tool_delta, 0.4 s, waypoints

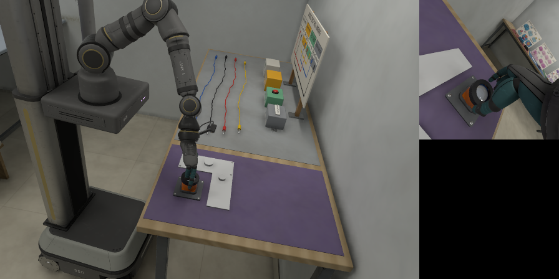R 20 647 689, 0 100 0, 6 0 -100, 44, tips 13 1 104, 12 77 105, 5 37 62. Base. Camera 701, 7 58 81, 99 -13 0

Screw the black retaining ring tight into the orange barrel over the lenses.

R504500500500500387500t500500500i500500500m500500500 B500500500
